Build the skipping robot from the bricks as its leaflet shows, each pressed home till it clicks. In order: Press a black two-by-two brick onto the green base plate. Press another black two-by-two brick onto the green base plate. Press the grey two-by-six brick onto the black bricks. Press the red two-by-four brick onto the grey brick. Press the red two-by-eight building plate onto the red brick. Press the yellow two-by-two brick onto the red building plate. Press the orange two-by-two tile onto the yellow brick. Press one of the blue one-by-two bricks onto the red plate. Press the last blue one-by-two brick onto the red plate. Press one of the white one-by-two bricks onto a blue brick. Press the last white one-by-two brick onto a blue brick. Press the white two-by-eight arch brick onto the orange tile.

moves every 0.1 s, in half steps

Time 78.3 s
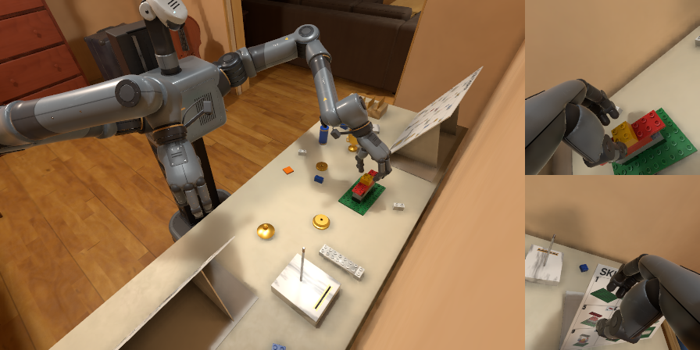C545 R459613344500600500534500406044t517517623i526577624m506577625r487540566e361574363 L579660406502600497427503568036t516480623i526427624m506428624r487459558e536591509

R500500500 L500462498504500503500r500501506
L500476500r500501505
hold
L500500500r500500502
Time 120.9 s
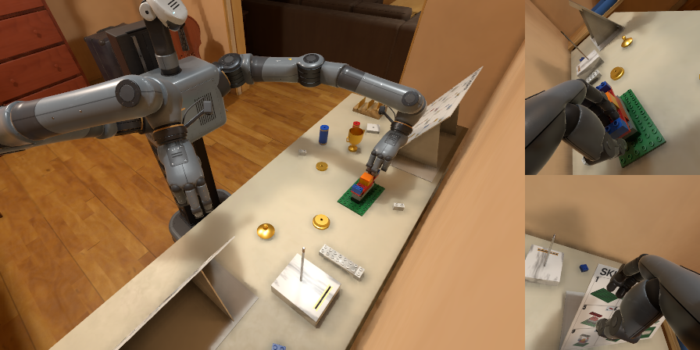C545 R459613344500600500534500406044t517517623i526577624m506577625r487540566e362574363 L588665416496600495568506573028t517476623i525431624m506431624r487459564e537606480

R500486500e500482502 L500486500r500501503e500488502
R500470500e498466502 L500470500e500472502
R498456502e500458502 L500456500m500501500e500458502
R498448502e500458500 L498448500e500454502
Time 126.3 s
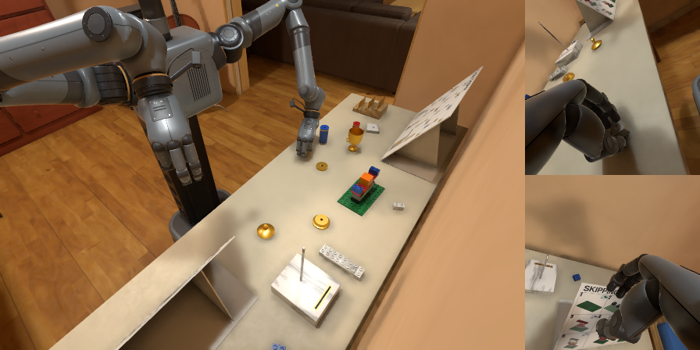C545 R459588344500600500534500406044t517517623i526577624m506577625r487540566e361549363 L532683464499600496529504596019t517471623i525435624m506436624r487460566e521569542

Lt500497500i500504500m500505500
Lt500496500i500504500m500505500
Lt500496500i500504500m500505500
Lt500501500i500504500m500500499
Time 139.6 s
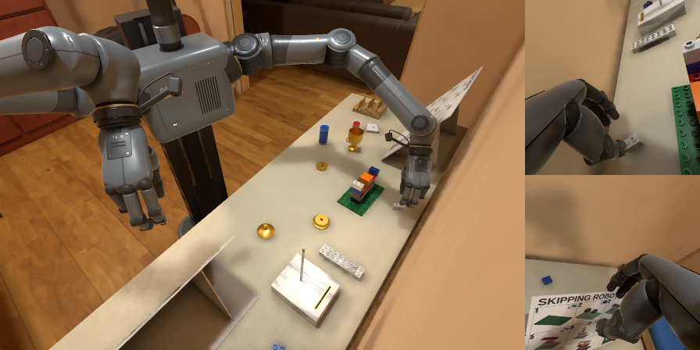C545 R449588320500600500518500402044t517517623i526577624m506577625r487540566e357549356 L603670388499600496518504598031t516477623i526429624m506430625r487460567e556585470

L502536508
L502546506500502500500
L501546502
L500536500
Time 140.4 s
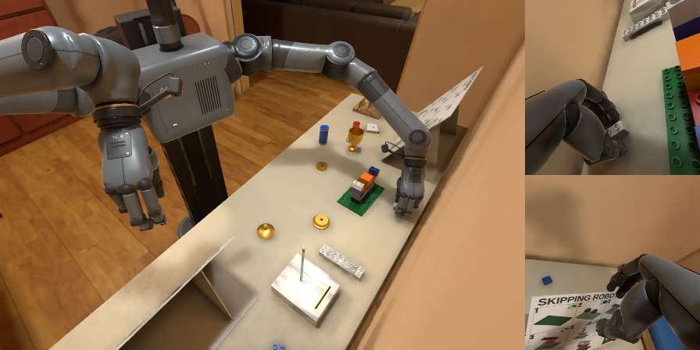C545 R449588320500600500518500402044t517517623i526577624m506577625r487540566e357549356 L603683389499600496519504598031t516477623i526429624m506430625r487460567e555593466

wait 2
Lt500498500i500501500m500503500
Lt500495500i500503500m500505500
Lm500505500
Lt500496500i500503500m500505500
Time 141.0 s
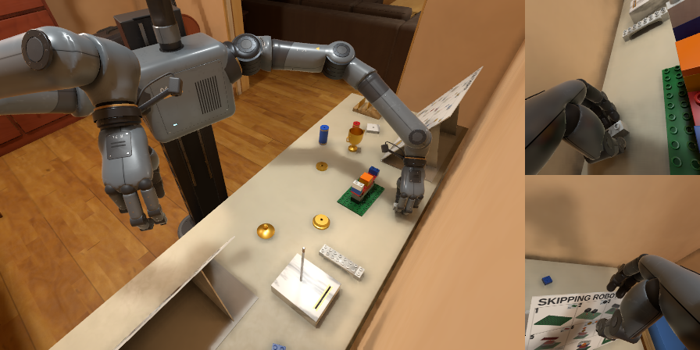C545 R449588320500600500518500402044t517517623i526577624m506577625r487540566e357549356 L604683389499600496519504598023t517473623i525432624m506435625r487460567e555593466

Lt500497500i500503500m500505500
Lt500497500i500503500m500505500
Lt500497500i500503500m500505500
Lt500497500i500503500m500505500
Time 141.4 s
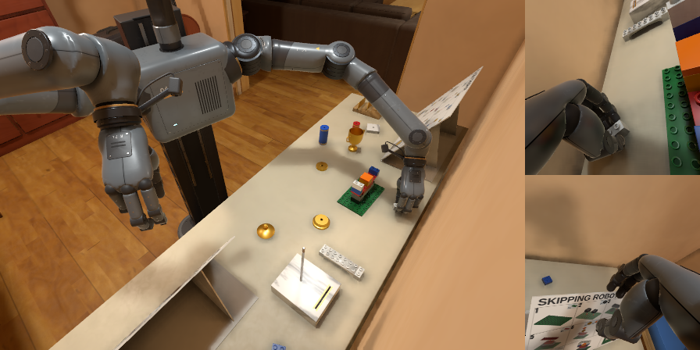C545 R449588320500600500518500402044t517517623i526577624m506577625r487540566e357549356 L604683389499600496519504598015t517470623i525436624m506441625r487460567e555593466

Lt500497501i500503501m500503500
Lt500502500i500504500m500500499
Li500505500
Li499506500
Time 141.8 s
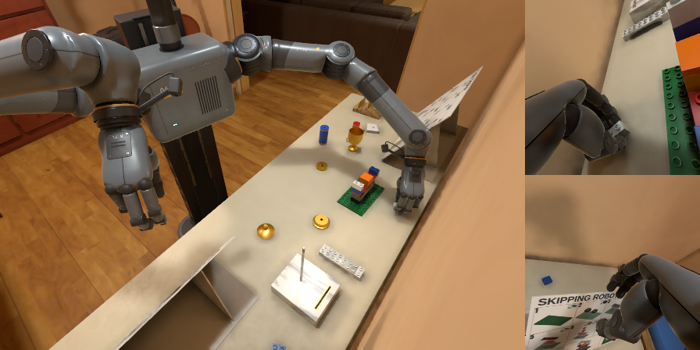C545 R449588320500600500518500402044t517517623i526577624m506577625r487540566e357549356 L604683389499600496519504598015t517472624i525440625m506441624r487460567e555593466

hold
Lt501492498i500503499m500502499
Lt503476493i499508496m500509496r500500498
Lt504465486i499515493m500515493r500500497
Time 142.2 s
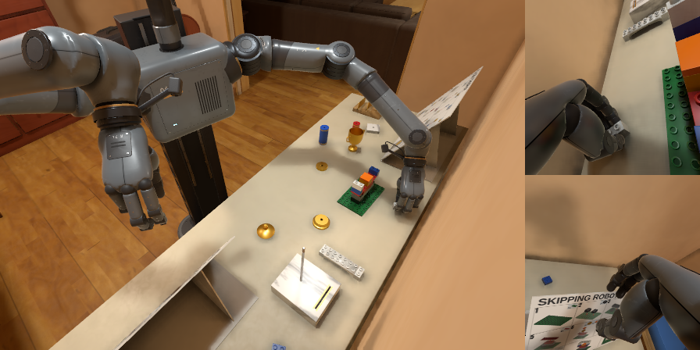C545 R449588320500600500518500402044t517517623i526577624m506577625r487540566e357549356 L604683389499600496519504598010t517468623i525441625m506442624r487460566e555593466

Lt505464483i499518491m500516491r500500497
Li498520491m500518491r500500497
Lr500500497
Lt505466484r500500497
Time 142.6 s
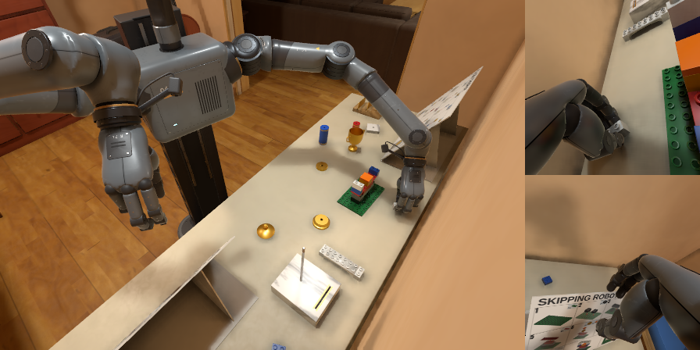C545 R449588320500600500518500402044t517517623i526577624m506577625r487540566e357549356 L604683389499600496519504598009t516467623i525441624m506442624r487460562e555593466

Lr500500497
L500498500
L500484500r500499497
L501468502
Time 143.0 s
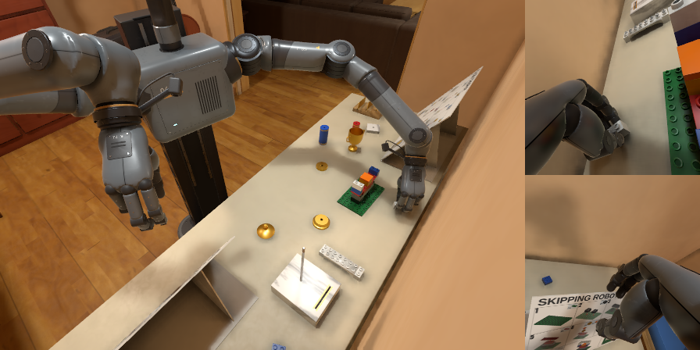C545 R450588320500600500518500402044t517517623i526577624m506577625r487540566e357549356 L604680389499600496519504598009t516467623i525441624m506442624r487459558e556592467

L494448508500508500500
L487434519500518500500m500518490r500499499
L479428533500528500500
L472428546500534500500
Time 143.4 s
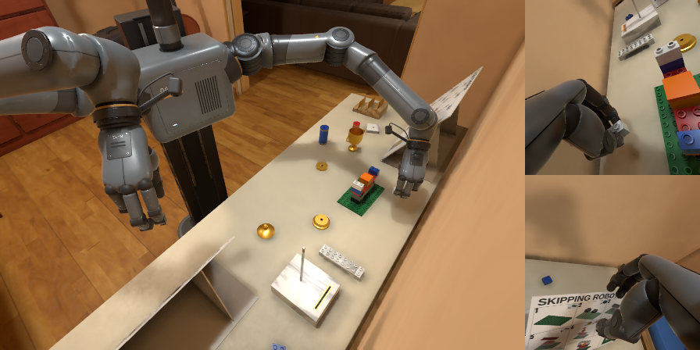C545 R449588320500600500518500402044t517517623i526577624m506577625r487540566e357549356 L601668393499600496531504595009t516467623i525441624m506442624r487458557e556585474

L466432554501536502500
L461438558501538502500
L458444563501538502500
L458450563501536502500
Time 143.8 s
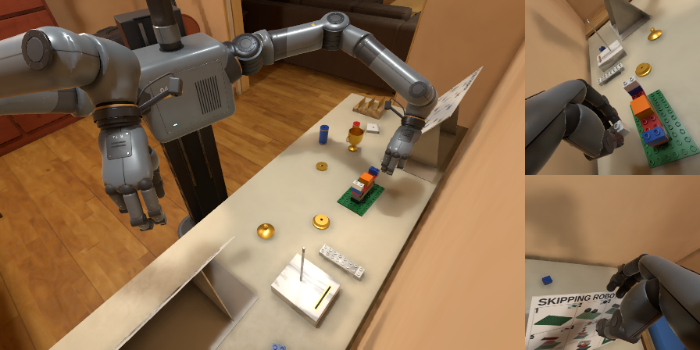C545 R449588320500600500518500402044t517517623i526577624m506577625r487540566e357549356 L592653407499600497559504581009t516467623i525441624m506442624r487458557e554577486

L466476554501532502500
L474502539501526502500
L485520521501514502500
L496526507
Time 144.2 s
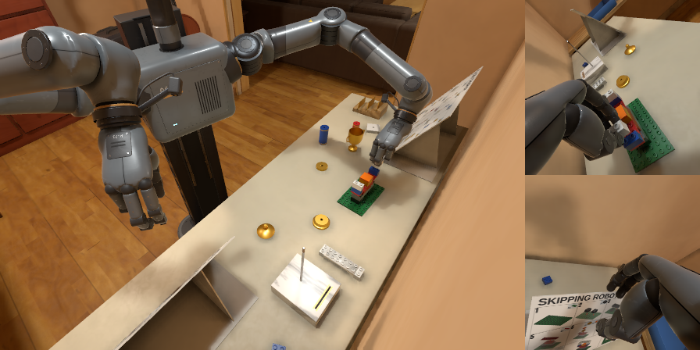C545 R449588320500600500518500402044t517517623i526577624m506577625r487540566e357549356 L587654415498600497570504571009t516467623i525441624m506442624r487458557e552575491

L498518501
hold
hold
hold
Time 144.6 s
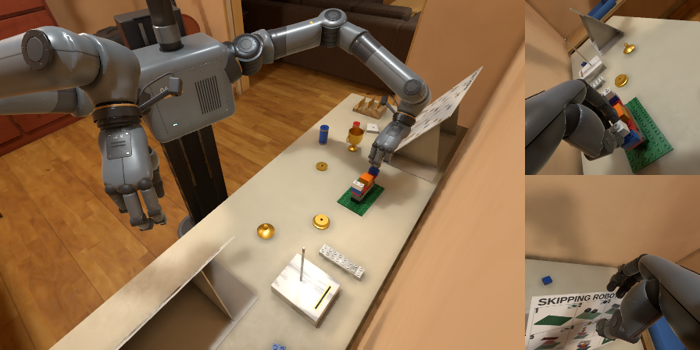C545 R449588320500600500518500402044t517517623i526577624m506577625r487540566e357549356 L587655415498600497570504571009t516467623i525441624m506442624r487458557e553576490

hold
L502510501498498501500
L503518503496496499500
L502516501
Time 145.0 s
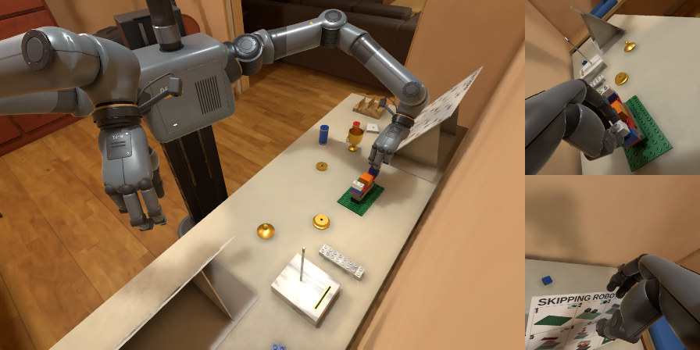C545 R449588320500600500518500402044t517517623i526577624m506577625r487540566e357549356 L587658415498600495569505572009t516467623i525441624m506442624r487458557e553576491

L500508500498498499500
L500506500
L500506500e502496493
L500508500
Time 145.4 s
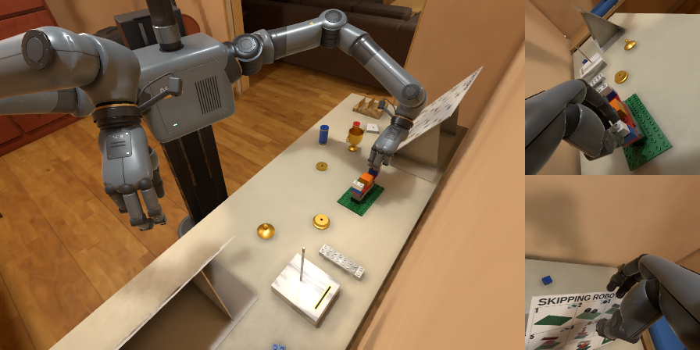C545 R449588320500600500518500402044t517517623i526577624m506577625r487540566e357549356 L587659415498600494569505573009t516467623i525441624m506442624r487458557e553576490

L500506500
L498506501
hold
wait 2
L496504501
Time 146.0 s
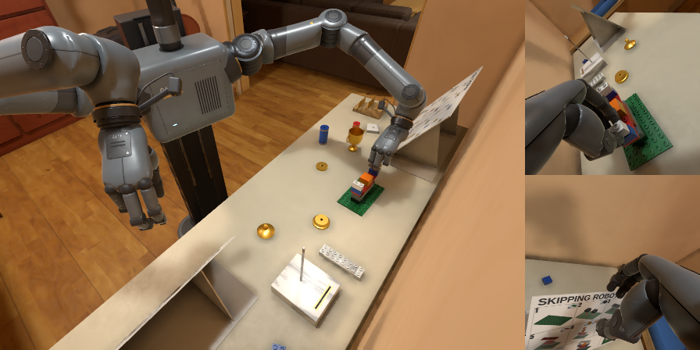C545 R449588320500600500518500402044t517517623i526577624m506577625r487540566e357549356 L587659415499600494568505573009t516467623i525442624m506442624r487458557e553576490

hold
L498506501
L500510500
L498516501
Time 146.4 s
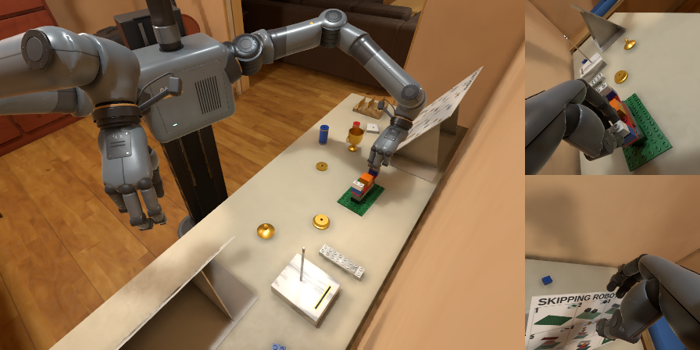C545 R449588320500600500518500402044t517517623i526577624m506577625r487540566e357549356 L587660415499600494569505573009t516467623i525442624m506442624r487458557e553576490

L498518501
L500518500
hold
L500518500
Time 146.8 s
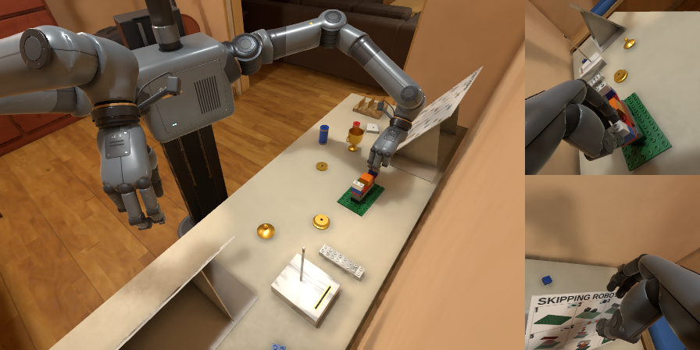C545 R449588321501600500518500402044t517517623i526577624m506577625r487540566e357549356 L587661415499600494568505573009t516467623i525442624m506442624r487458557e553577490

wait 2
L498510499t503482494i499510496m500510495
L497502497500500500500t501500500i500501500m500501500
Lt500501500i500499500m500499500
L499498498i500498500m500498500
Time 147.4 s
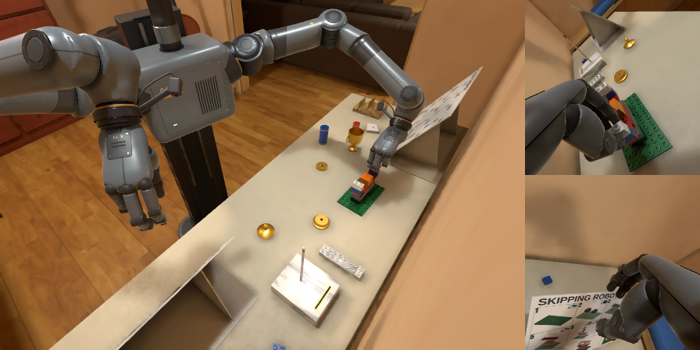C545 R450588320500600500518500402044t517517623i526577624m506577625r487540566e357549356 L587661414499600494569505573013t516471623i525441625m506441624r487458557e553576490

L499482498t500500499i500497500m500498500
L496464495t500501500i500497500m500497500
L487448479t500507500i501492500m500492500r500501504
L475444457t500505500r500501505
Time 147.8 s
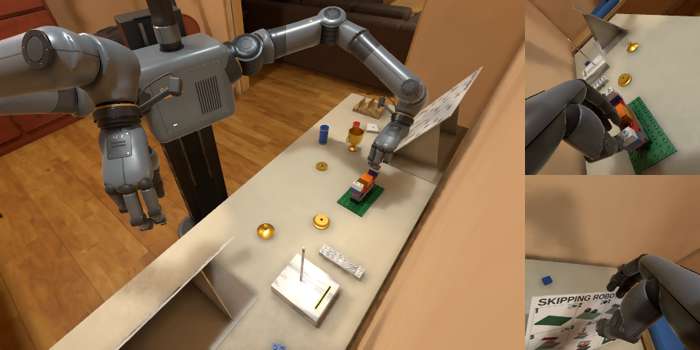C545 R450588320500600500518500402044t517517623i526577624m506577625r487540566e357549356 L586655413499600494568505573016t516471623i525438624m506438624r487458557e552574491

L462460434500498500500r500501505
L451484414t501500500i500498500m500498500r500501506
L447504407502498501500
L447514407r500500503e513512444
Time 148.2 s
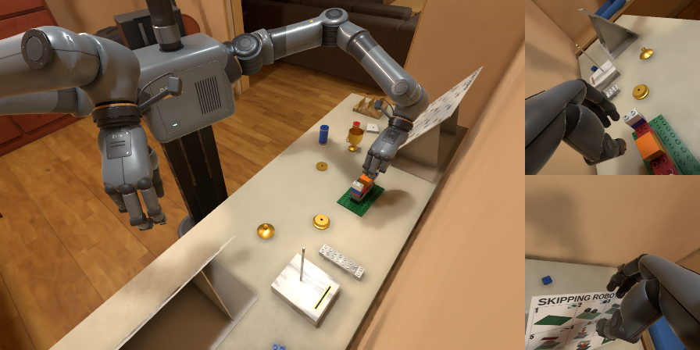C545 R449588320500600500518500402044t517517623i526577624m506577625r487540566e357549356 L577649398499600494568505573027t517475623i525431624m506432624r487460564e554575485

L447518407e511512438
L448520409500498500500r500500501e508518437
L448524409e505522434
L448526409500498500500e502520429
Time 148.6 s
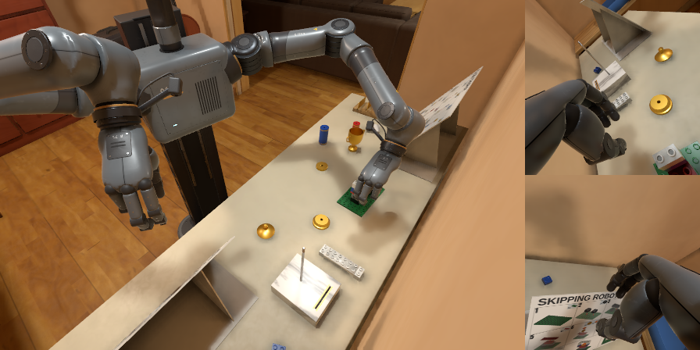C545 R449588320500600500518500402044t517517623i526577624m506577625r487540566e357549356 L566653377498600496567505574027t517475623i526431624m506431624r487460566e556579471

L448528409
L450528410
L450532410500498500500
L451534412e480526418
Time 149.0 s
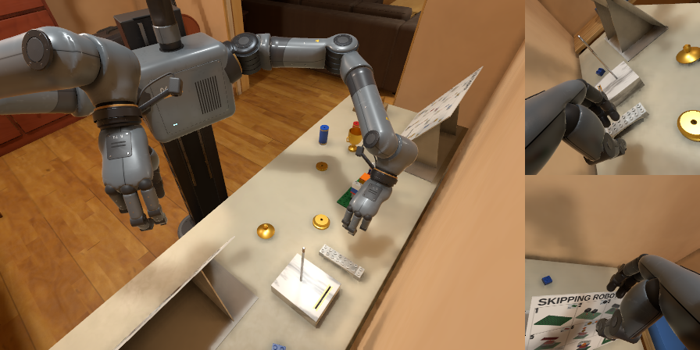C545 R449588320500600500518500402044t517517623i526577624m506577625r487540566e357549356 L555659357498600496566504575027t517475623i526431624m506431624r487460567e554585454

L457536425e476520428
L467536439499498498500e477522442
L480536462
L492532486500500500500
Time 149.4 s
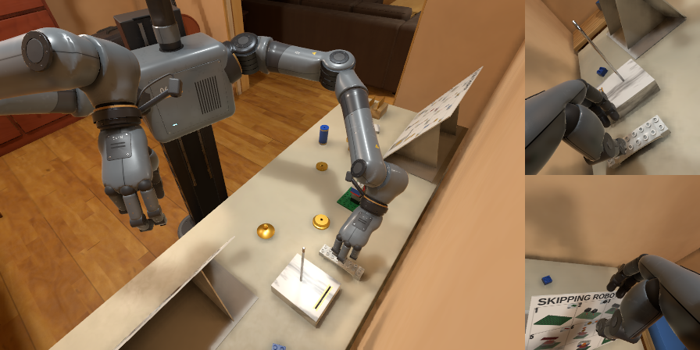C545 R449588320500600500518500402044t517517623i526577624m506577625r487540566e357549356 L546668341498600497565504576027t517475623i526431624m506431624r487460567e549590440

L499518498
hold
hold
hold
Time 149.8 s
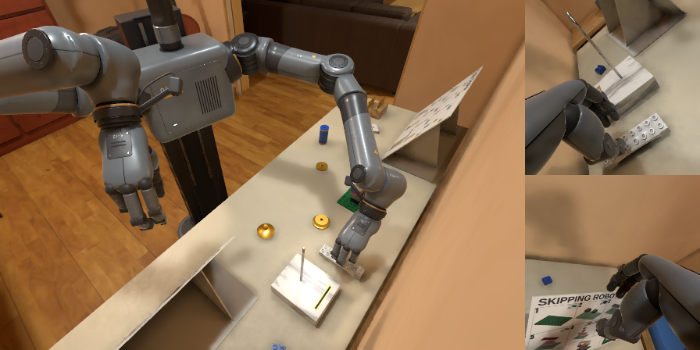C545 R450588320500600500518500402044t517517623i526577624m506577625r487540566e357549356 L546670341497600497565504575027t517475623i526431624m506431624r487460567e549591439

L500518500t500504500i500496500m500496500
L501536502500498500500t500509500i501491500m500490500
L501546504t500509500i501491500
L502546501
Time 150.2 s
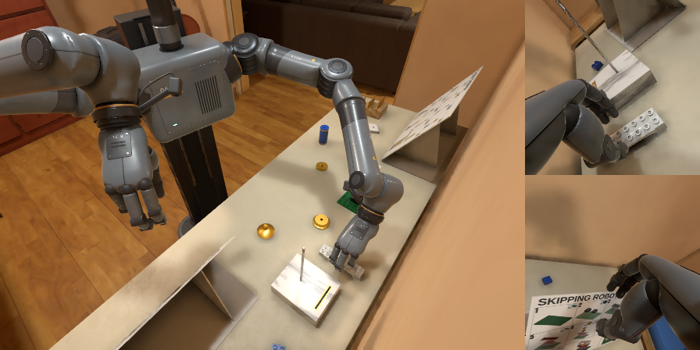C545 R449588320500600500518500402044t517517623i526577624m506577625r487540566e357549356 L546675341497600497565504576039t517481623i526425625m506425624r487460567e548595439

L500536500
L499524502
L498512501
hold
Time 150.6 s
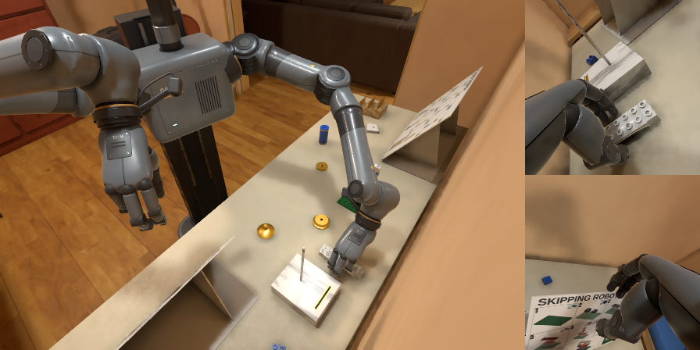C545 R449588320500600500518500402044t517517623i526577624m506577625r487540566e357549356 L546682342497600497565504576047t517485623i526421625m506422624r487460567e547599437

hold
hold
L502500501t500495500i500505500m500504500
L505500503
Lt500495500i500505500m500504500
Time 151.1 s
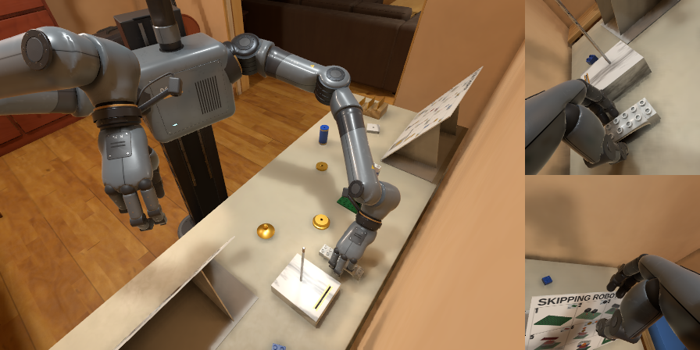C545 R449588320500600500518500402044t517517623i526577624m506577625r487540566e357549356 L547683342498600497565504576039t517481623i526426625m506425624r487460567e547599438

Lt500497500i500505500m500504500
Lt500497500i500504500m500504500
Lt500497500i500504500m500504500
Lt500497500i500505500m500504500
